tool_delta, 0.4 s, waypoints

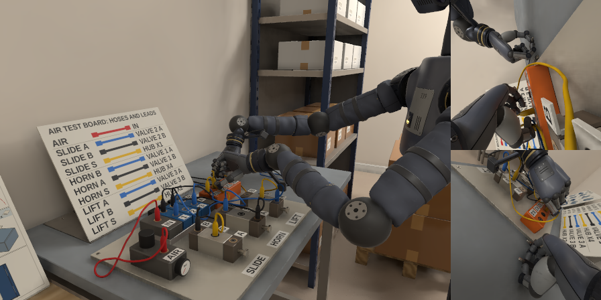R 23 415 1097, 0 100 0, -39 0 -92, 0, tips 18 35 106, 19 55 107, 6 45 62, -10 43 56, -22 42 50. L -41 344 928, -86 48 -18, 25 8 -96, 11, tips 18 -29 106, 18 -66 107, 6 -43 75, -10 -41 64, -22 -40 56. Base. Camera 1251, 0 25 97, 100 0 0

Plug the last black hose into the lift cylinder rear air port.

R500500470500500501499t502517492i505480483m500499501r500500500l501500500 L502500493499510500501t500500500i500501501m500499502r500500502l500500501 B500500500
